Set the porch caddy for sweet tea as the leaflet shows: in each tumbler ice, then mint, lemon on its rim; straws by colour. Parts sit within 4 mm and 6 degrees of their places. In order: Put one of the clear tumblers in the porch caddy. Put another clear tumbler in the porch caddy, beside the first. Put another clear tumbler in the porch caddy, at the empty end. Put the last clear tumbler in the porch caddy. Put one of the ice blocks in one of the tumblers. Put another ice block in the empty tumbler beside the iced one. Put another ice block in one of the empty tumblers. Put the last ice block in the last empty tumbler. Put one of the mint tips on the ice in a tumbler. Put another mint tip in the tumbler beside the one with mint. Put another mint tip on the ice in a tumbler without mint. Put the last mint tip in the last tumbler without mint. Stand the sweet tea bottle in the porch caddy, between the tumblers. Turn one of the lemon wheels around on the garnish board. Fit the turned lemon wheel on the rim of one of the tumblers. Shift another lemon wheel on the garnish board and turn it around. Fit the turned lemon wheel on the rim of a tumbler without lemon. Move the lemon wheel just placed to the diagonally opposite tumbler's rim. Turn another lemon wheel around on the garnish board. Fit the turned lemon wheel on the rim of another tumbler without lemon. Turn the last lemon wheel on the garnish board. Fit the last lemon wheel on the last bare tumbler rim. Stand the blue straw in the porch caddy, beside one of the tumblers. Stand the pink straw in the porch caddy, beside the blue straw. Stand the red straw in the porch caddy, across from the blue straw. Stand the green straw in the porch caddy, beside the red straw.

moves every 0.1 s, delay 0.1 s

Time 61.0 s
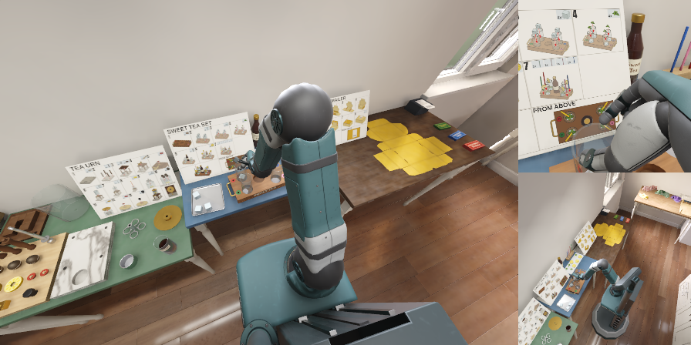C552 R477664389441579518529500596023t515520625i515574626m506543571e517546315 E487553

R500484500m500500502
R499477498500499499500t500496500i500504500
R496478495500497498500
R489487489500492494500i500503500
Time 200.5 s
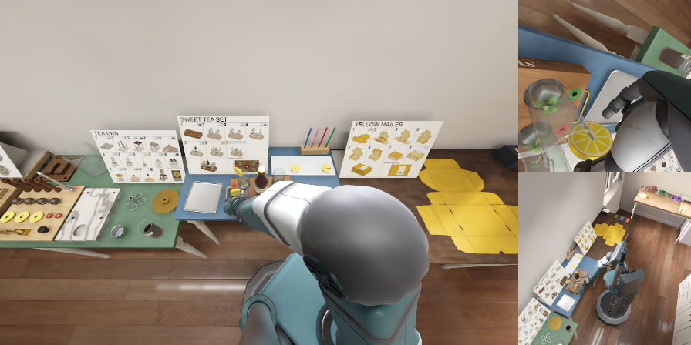C557 R475666329501548587428561467042t515508624i515586626m506544574e521544260 E544557

R498497502488509499500
R498497502489509498500
R498498502489509498500
R498498502489510498500
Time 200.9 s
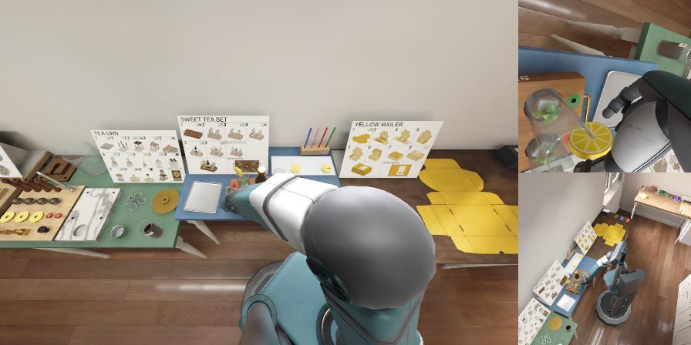C557 R475665330514564576425557466042t515508624i515586626m506544574e522544260 E544557

R498498503489510498500
R498499503489511497500
R498499503489511497500
R498499503489511496500
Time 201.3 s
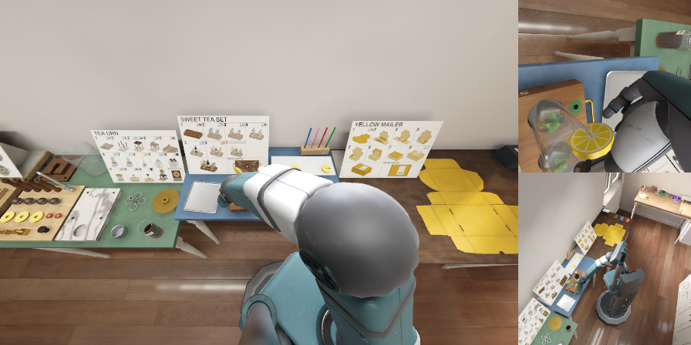C557 R474665330526573563422554469042t515508624i515586626m506544574e520546262 E544557

R498499504489512496500
R498500504489512496500
R498501504490513496500
R498501504490513495500
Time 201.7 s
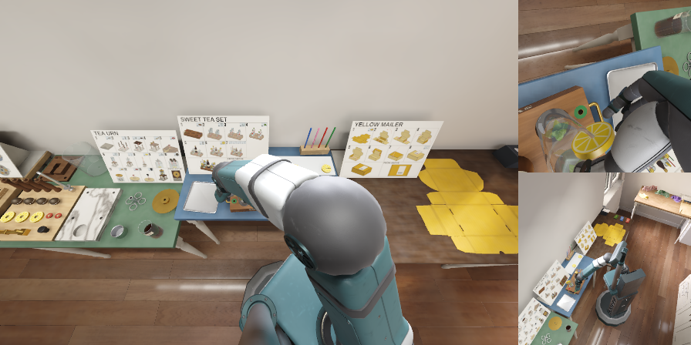C557 R474665331539580545420554474042t515508624i515586626m506544574e517549266 E544557

R499500504490513494500
R499501504490513494500
R500501504491513494500
R500501503493511495500
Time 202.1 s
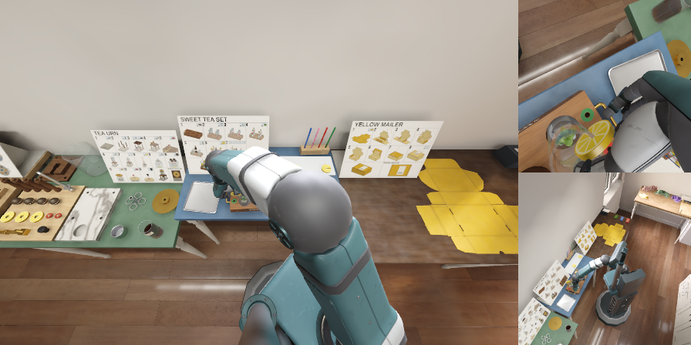C557 R474666332553582524420557481042t515508624i515585626m506544574e514555272 E544557

R500501502495508496500t501504500i501497500
hold
Rt500504500
Rt500504500i500497500
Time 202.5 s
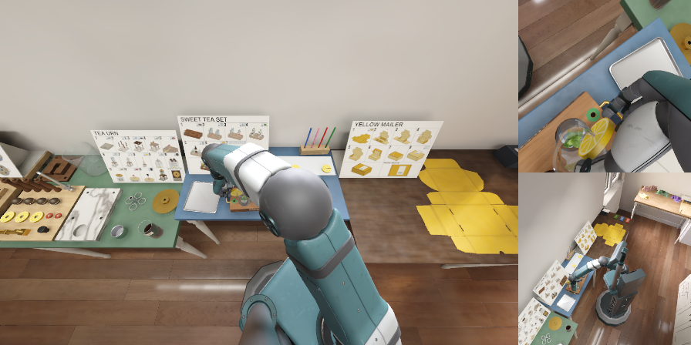C557 R474666332559580511421560486037t515512624i515583626m506544574e512560275 E544557

Ri500496500
Rt500503500i500496500
Rt500503500i500495500
Rt500504500i500495500
Rt500501500i500498500
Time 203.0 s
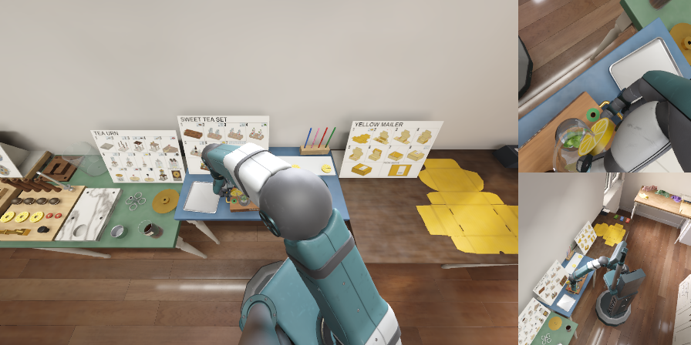C557 R474666332559580511421560486032t515514624i515579626m506544574e512559275 E544557

Rt500502500m500500498
R500496500i500498499m500500497
R500490500t500503499i500496499
R500486500m500500498
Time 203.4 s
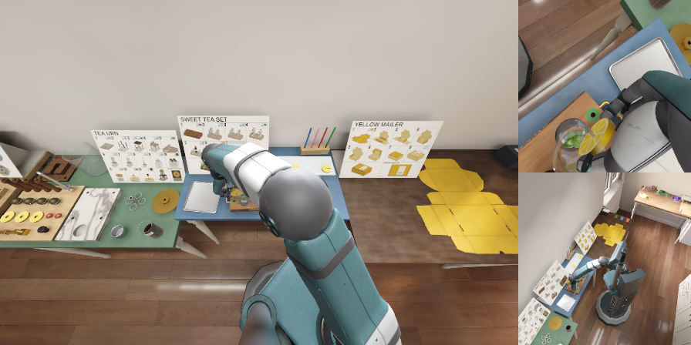C557 R474665332559580511421560486032t515514625i515578626m506544573e512559275 E544557

R500484500
R500482500
R500480500
R503472500500503500500
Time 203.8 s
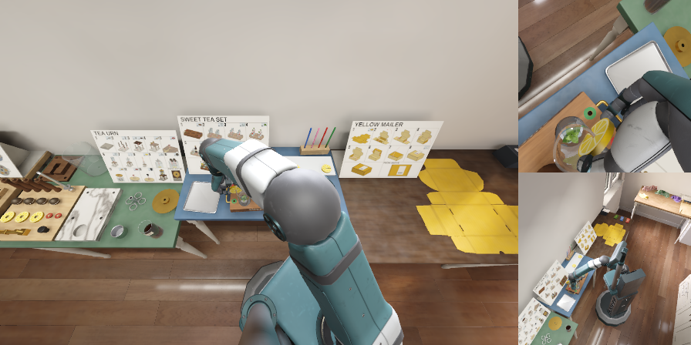C557 R474659332559580511421560486031t515514624i515578625m506544571e513557273 E544557

R508461501500509500500
R517452504500519500500
R527449506500530500500
R533454509499537500500
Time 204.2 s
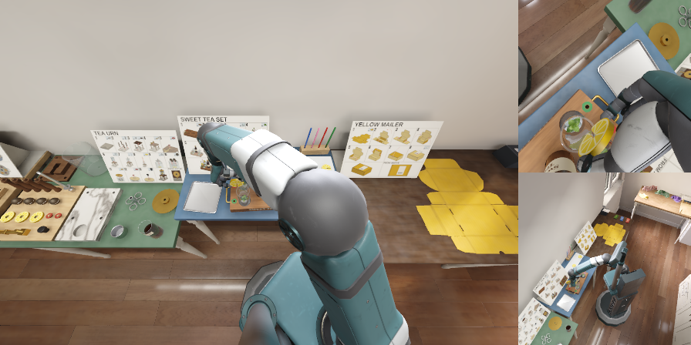C557 R478643333560580503420560497031t515514624i515578625m506544571e518551270 E544557

R534461511499540500500
R533469512499540500500
R533477513500539500500
R533486514500539500500
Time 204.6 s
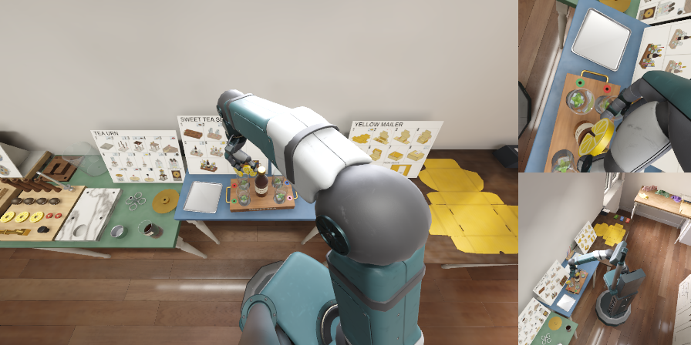C557 R491626336552580470431560540031t515514624i515578625m506544571e528546267 E544557

R533493516500540500500
R532501518500539500500
R531508519500539500500
R531516520500539500500
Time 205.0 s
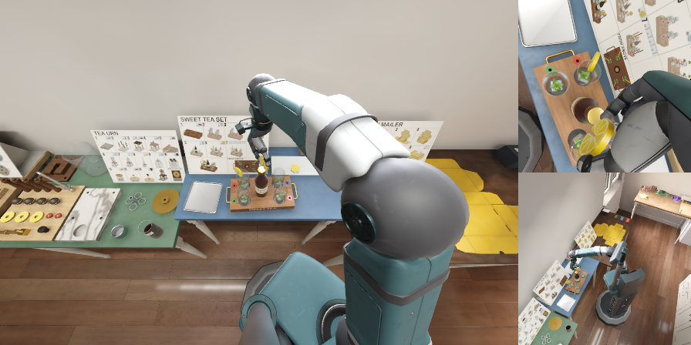C557 R504623341527580446465560572031t515514624i515578625m506544571e535545269 E544557

R531524521500539500500
R531534522500540500500
R530542524500540500500
R527546524500537500500
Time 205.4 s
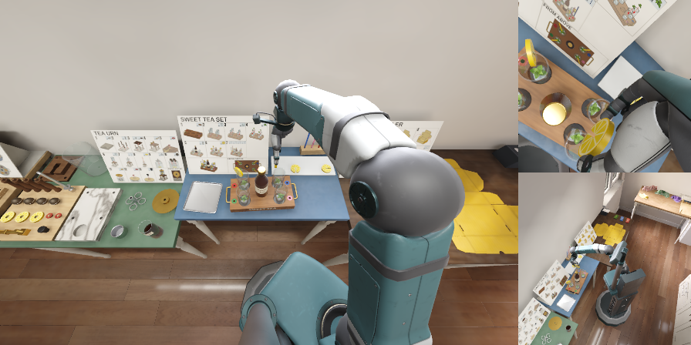C557 R516633350492580440510560579031t515514624i515578625m506544571e540548275 E544557

R524548523501533500500
R517538517501524500500
R508518508501511500500
hold
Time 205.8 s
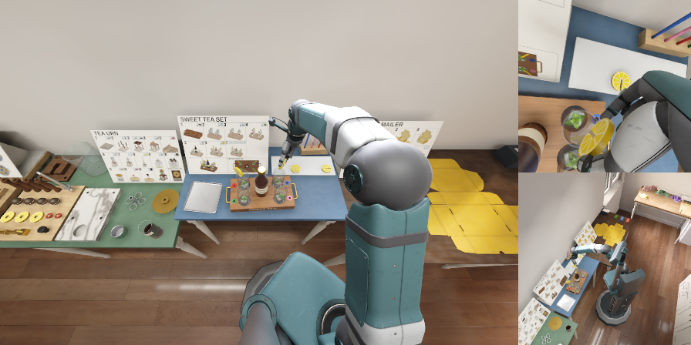C557 R525651360466579450546561565031t515514624i515578625m506544571e543555284 E544557

hold
hold
R504509504500505500500
R507516507500510500500
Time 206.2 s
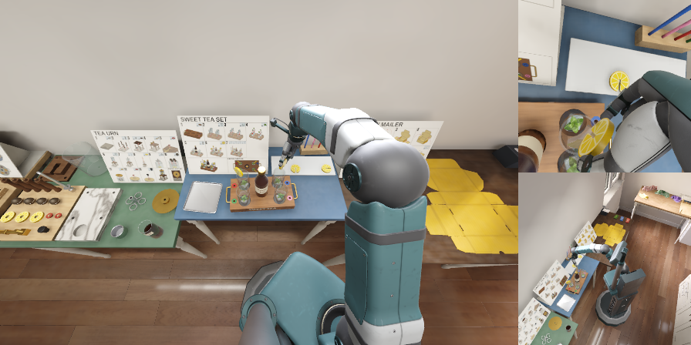C557 R526652360465580451547560565031t515514624i515578625m506544571e543556285 E544557

R506513505
R502505502
hold
R500499500500501500500
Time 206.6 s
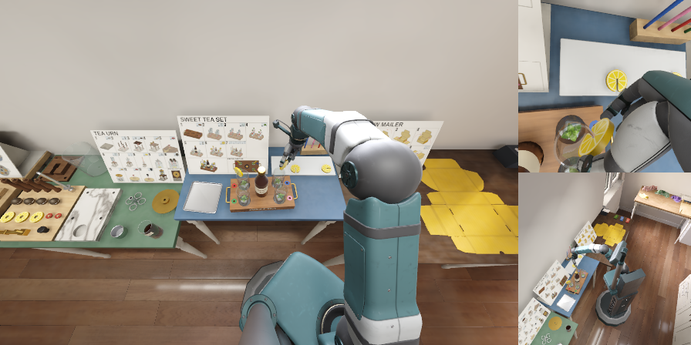C557 R527657363460580455553560560031t515514624i515578625m506544571e544558288 E544557

hold
hold
R500504500
R500509501
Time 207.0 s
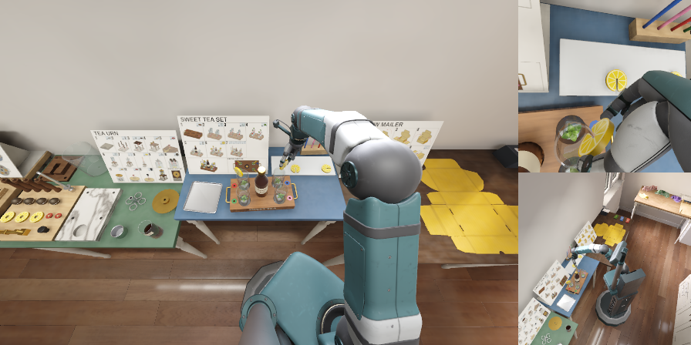C557 R527657363460580455553560560031t515514624i515578625m506544571e544558288 E544557

R500511501500501500500
R500510501
R500510500
R500511500
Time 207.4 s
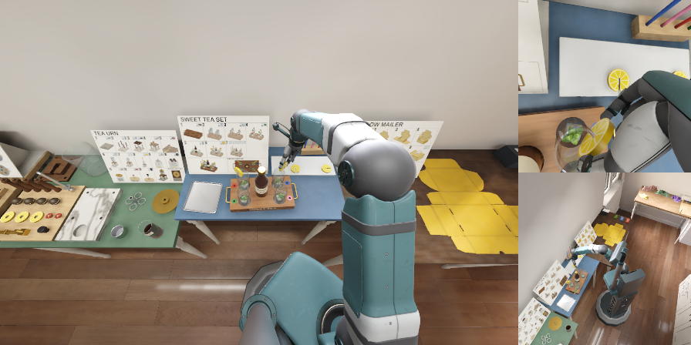C557 R527661363460580455554560559031t515514624i515578625m506544571e544560289 E544557

R500511500
R500509500
R500505499
R501502499
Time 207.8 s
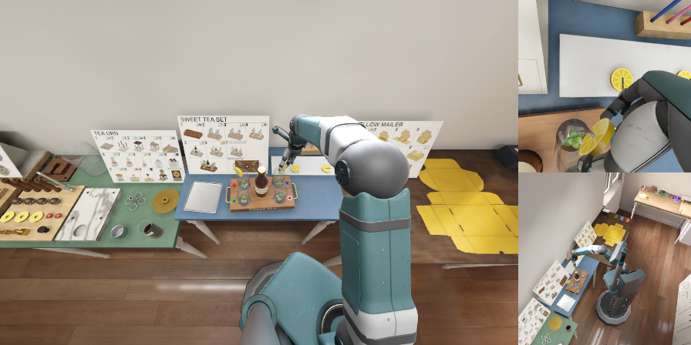C557 R527665363460580455554560559031t515514624i515578625m506544571e544562291 E544557

hold
R500500500
Rt500502500i500498500
Rt500501500i500499500
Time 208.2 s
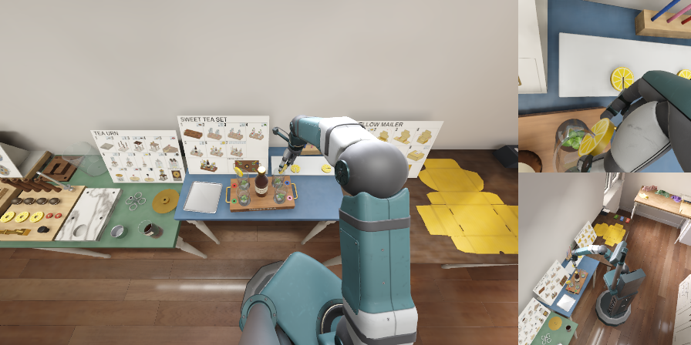C557 R527666363460580455554560559031t515514624i515578625m506544571e544562291 E544557

Rt500499500i500501500
Rt500497500i500503500
Rt500495500i500505500
Rt500495500i500507500m500500502
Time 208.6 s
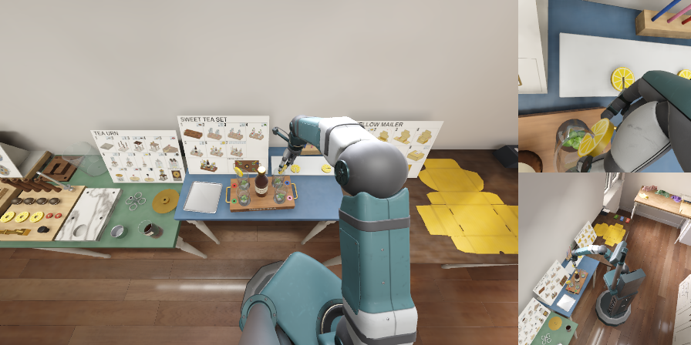C557 R527666363460580455554560559034t515513624i515580625m506544571e544562291 E544557

Ri500505500m500500503
hold
hold
Rm500500501
R501498500
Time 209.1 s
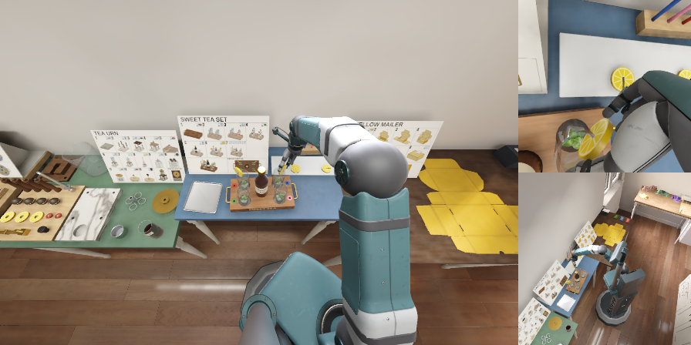C557 R527666363460580455554560559041t515508624i515585625m506544574e544562291 E544557

R503490503
R506480506500501500500t500499500i500501500
R507472508500502500500
R507469507
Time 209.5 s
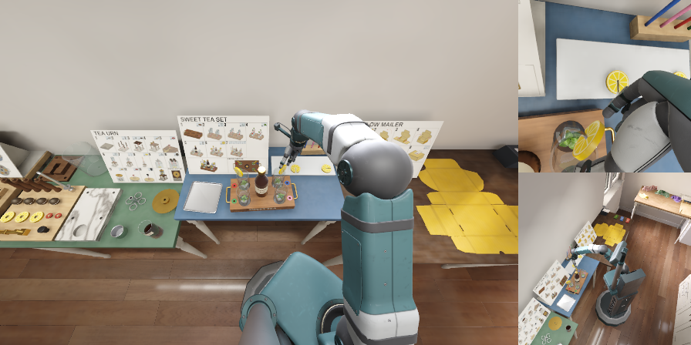C557 R529660365459580456554560559042t515508624i515586625m506544574e545561290 E544557

R506474506502498500500
R506482505505495500500
R509494507509490500500
R512506510513485499500
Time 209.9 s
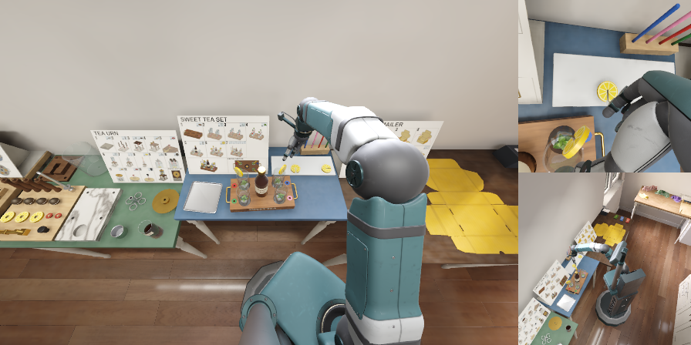C557 R532651368461582458551557564043t515507624i515586625m506544574e546558287 E544557

R515515513518480498500
R517522514521478496500
R518526514521478494500
R518529514521479492500
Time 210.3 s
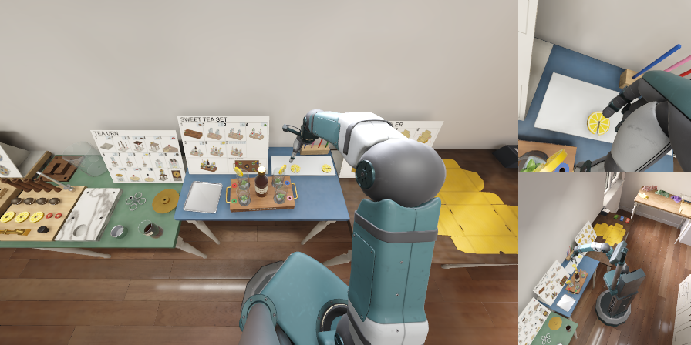C557 R539658374475593472531535588043t515507624i515586625m506544574e549555285 E544557

R517535513520480490500
R515541511518482490500
R512546509515486491500
R509549506511490493500
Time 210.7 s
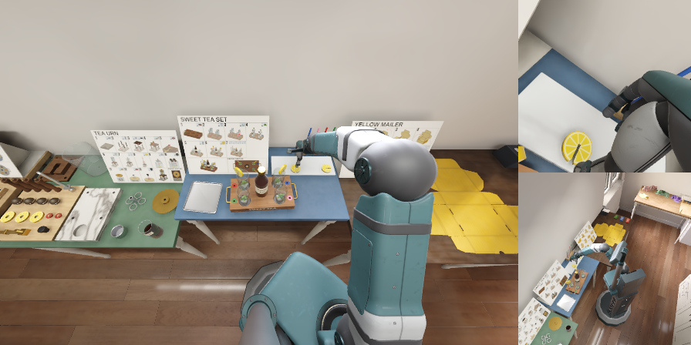C557 R546674380494600493507507599043t515507624i515586625m506544574e550559289 E544557

R506541503507495496500
R503529501503498498500
R501515500
hold
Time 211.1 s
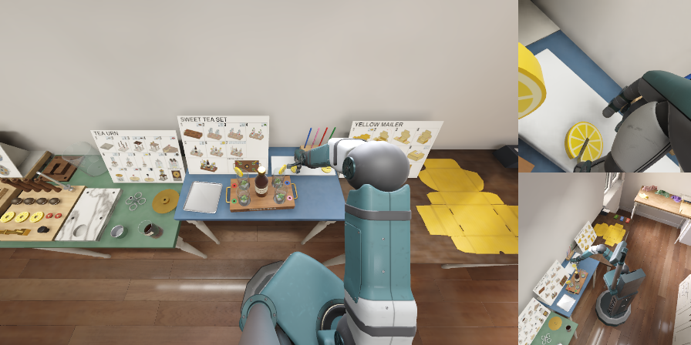C557 R548689382500600501500499600043t515507624i515586625m506544574e551568296 E544557

R500501499
hold
R500501500
R500505500
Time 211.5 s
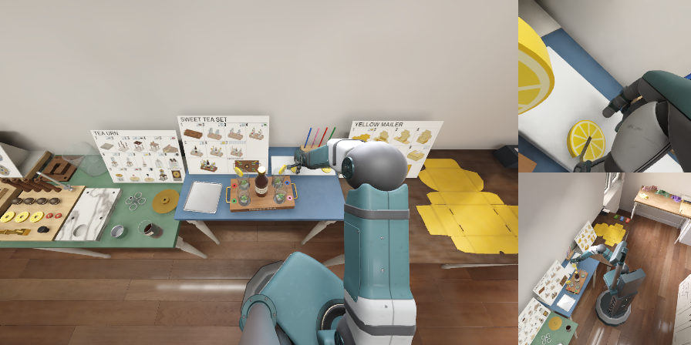C557 R548689382500600501501499600043t515507624i515586625m506544574e551569296 E544557

R501509500
R501510501
R501508501
R500505500
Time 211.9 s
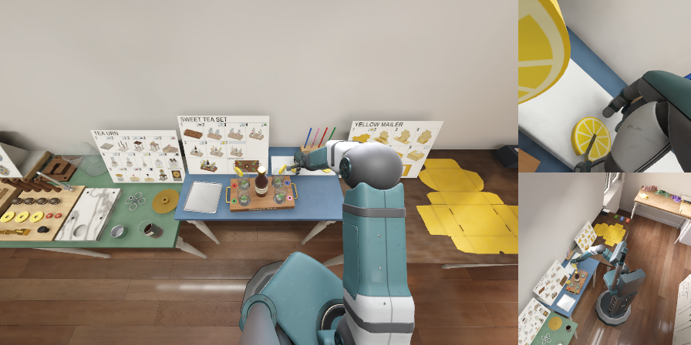C557 R548693382500600501501499600043t515507624i515586625m506544574e551571298 E544557

hold
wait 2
Rt500506500i500495500
hold
Rt500506500i500495500
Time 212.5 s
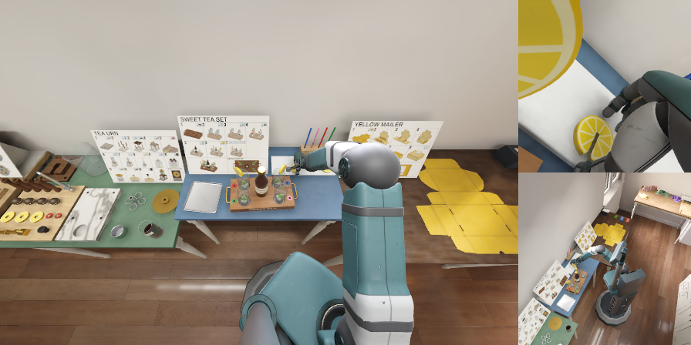C557 R548694382500600501501499600039t515510624i515584625m506544574e551572298 E544557

Rt500504500i500495500
Rt500504500i500495500
Ri500495500
Rt500504500i500495500
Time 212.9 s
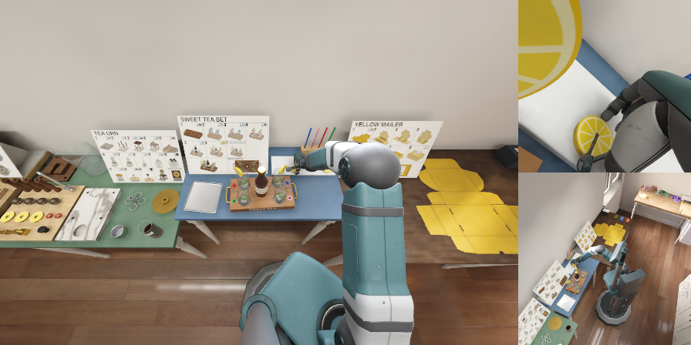C557 R548694382500600501501499600032t515515624i515579625m506544574e551572298 E544557

Rt501501500i501498500
Rm500500498
Rm500500497
Rt500503500i500497500
Rm500500498
hold
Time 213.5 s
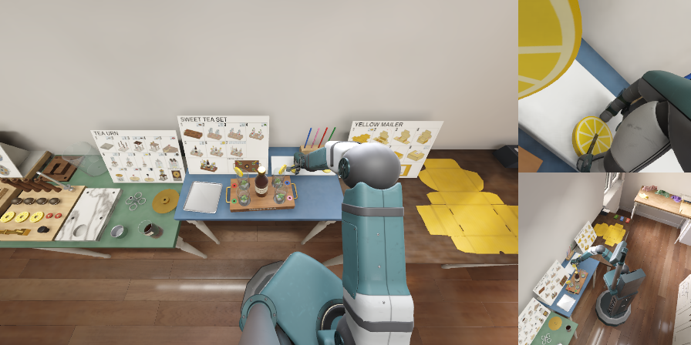C557 R548694382500600501501499600030t515515624i515577626m506544571e551572298 E544557

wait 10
Rt500501500i500499500m500500501
Rt500496500i500504500m500500503
Rt498495500i502505500
Rt491497500i509503500m500501503
Rt483502500i516498500m500501503
Rt481507500i519493500
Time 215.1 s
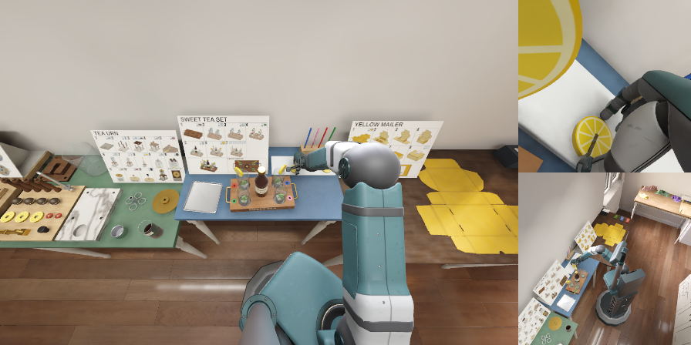C557 R548694382500600501501499600036t512511624i518581626m506544574e551572298 E544557

Rt486509500i514492500m500500502
Rt494509500i505492500
Rt501508500i499493500m500500501
Rt503507500i496493499
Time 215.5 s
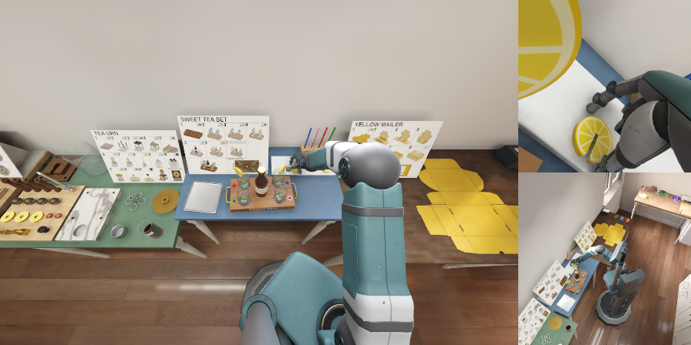C557 R548694382500600501501499600025t493519624i537573626m506544576e551572298 E544557

Rt504504500i497496499m500500501
Rt505501500i496497499
Rt507500500i494499500
Rt509500500i492500500
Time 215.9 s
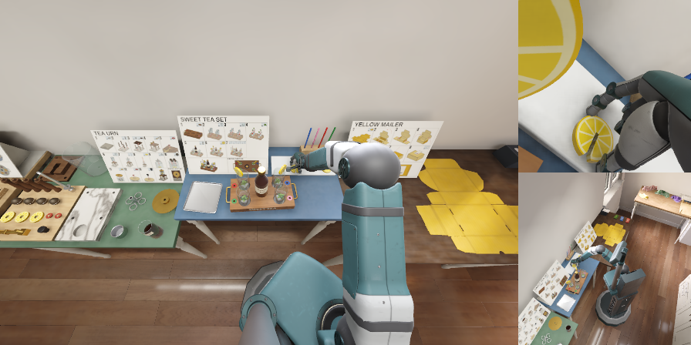C557 R548694382500600501501499600021t495522624i535570625m506544577e551572298 E544557

Rt511500500i490501500m500501501
Rt513501500i489500499
Rt513502500i489499499
Rt511503499i490497499
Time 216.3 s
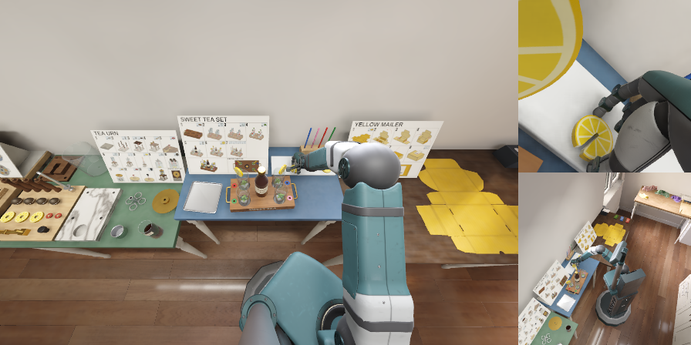C557 R548694382500600501501499600029t505516624i524576626m506545578e551572298 E544557

Rt509504500i493496500
Rt505500500i496500500
Rt502497500i498503500
Rt500496500i499504500
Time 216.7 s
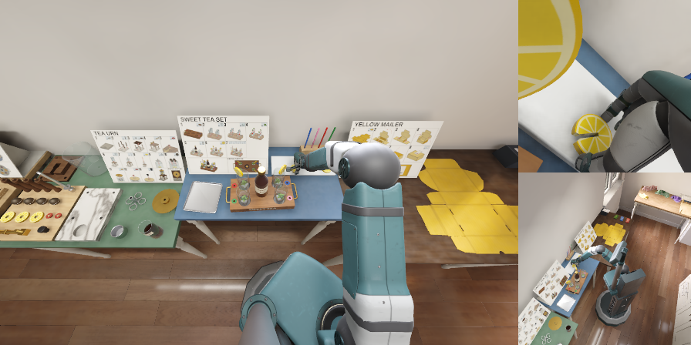C557 R548694382500600501501499600032t517515625i514578626m506545578e551572298 E544557

Rt494497500i506503500
Rt485500500i515499500
Rt478505500i520494500
Rt480508499i518492500
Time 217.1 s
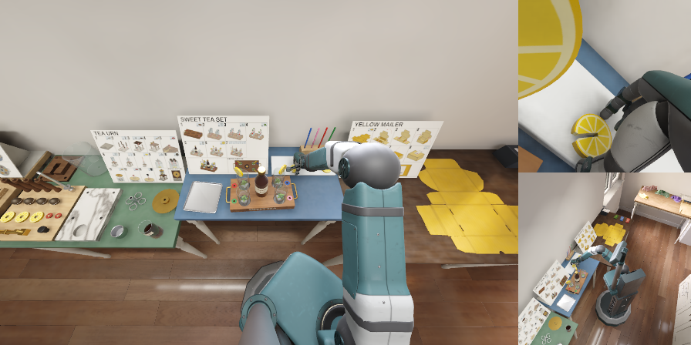C557 R548694382500600501501499600037t511511625i520581626m506545578e551572298 E544557

Rt489509500i509492500
Rt498509500i502493500
Rt503508500i497493499
Rt505505500
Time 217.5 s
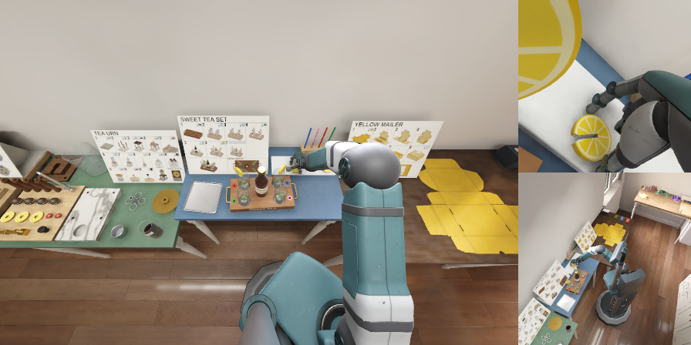C557 R548694382500600501501499600022t493521624i536571626m506545578e551572298 E544557

Ri497497499
Rt506501500i495498500
Rt508500500i493500500
Rt511499500i491500500
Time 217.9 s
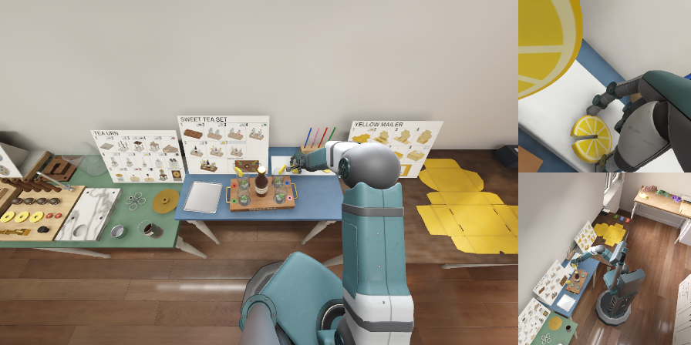C557 R548694382500600501501499600022t496521624i534571626m506545578e551572298 E544557

Rt512500500i489500499
Rt513501500i489499499
Rt512503500i490498500
Rt510504500i492497500
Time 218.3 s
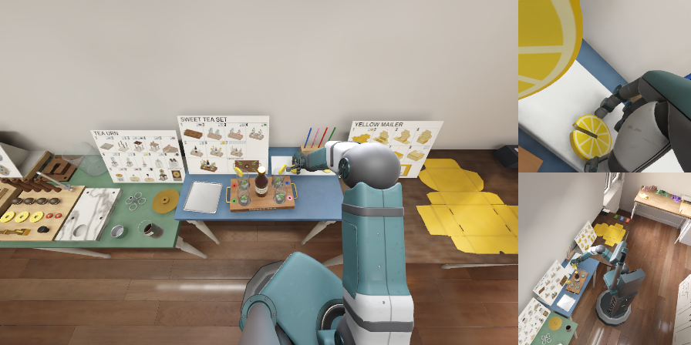C557 R548694382500600501501499600030t508515624i522576626m506545578e551572298 E544557

Rt506500500i495500500
Rt503498500i497502500
Rt501496500i498504500
Rt497496500i502503500
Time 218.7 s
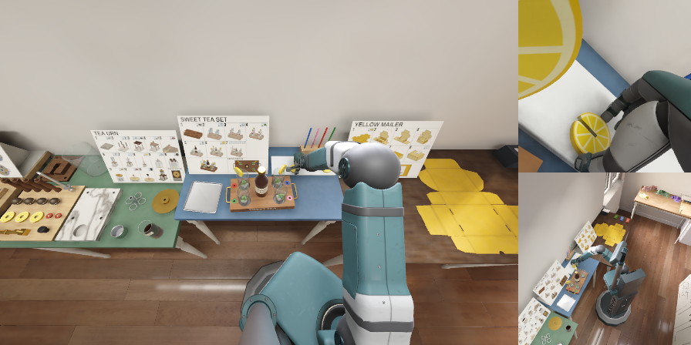C557 R548694382500600501501499600033t517514625i514578626m506545578e551572298 E544557

Rt488498500i510501500
Rt480503500i519496500
Rt479508499i521493499
Rt486509499i514492499
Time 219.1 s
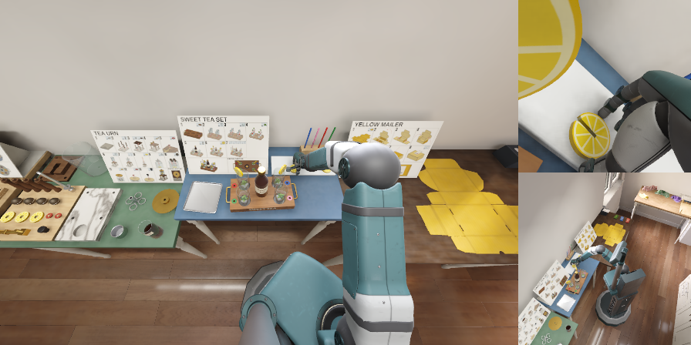C557 R548694382500600501501499600035t502512625i528579626m506545578e551572298 E544557

Rt495509500i505492500
Rt501508500i498493500
Rt504507500i496494500
Rt504504500
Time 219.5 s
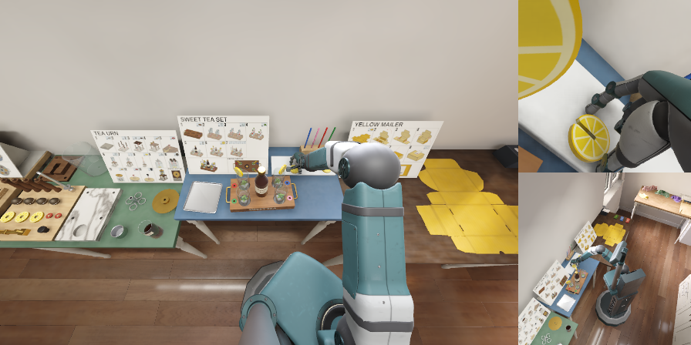C557 R548694382500600501501499600021t494522624i537571626m506545578e551572298 E544557

Rt504502500i497497499
Rt504501500i496498499
Rt505501500i495499499
Rt506501500i495499500
